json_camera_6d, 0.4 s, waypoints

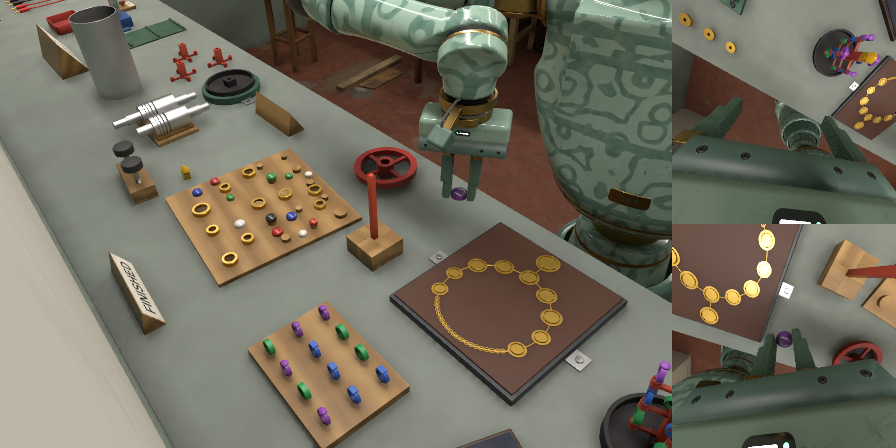R 173 -49 779, 8 75 66, -95 -15 27, 23. L 466 52 432, 9 75 66, -82 -33 47, 110. Base. Camera 1450, -8 -75 -66
{"right": {"position": [0.173, -0.049, 0.779], "rotation": [-0.302, 0.649, -0.698, -0.950, -0.147, 0.274], "gripper": 0.023}, "left": {"position": [0.466, 0.052, 0.432], "rotation": [-0.570, 0.581, -0.581, -0.817, -0.326, 0.475], "gripper": 0.110}, "base": [0.000, 0.000, 0.000]}

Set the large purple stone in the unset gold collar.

{"right": {"position": [0.272, 0.003, 0.733], "rotation": [-0.030, 0.662, -0.749, -0.996, 0.039, 0.075], "gripper": 0.017}, "left": {"position": [0.466, 0.052, 0.432], "rotation": [-0.570, 0.581, -0.581, -0.818, -0.327, 0.474], "gripper": 0.110}, "base": [0.000, 0.000, 0.000]}
